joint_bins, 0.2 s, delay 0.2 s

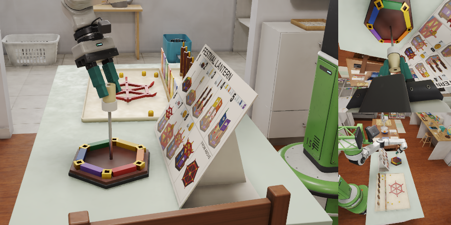R joints -62 81 91 52 -59 -98 61, 790 423 209, -31 38 -87, -78 -63 0, 30. Torso joints 513. Base. Camera 796 1379 557, -15 -91 -39, -99 15 2

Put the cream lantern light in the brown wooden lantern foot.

128 128 128 128 128 128 128 0 128 128 128 128
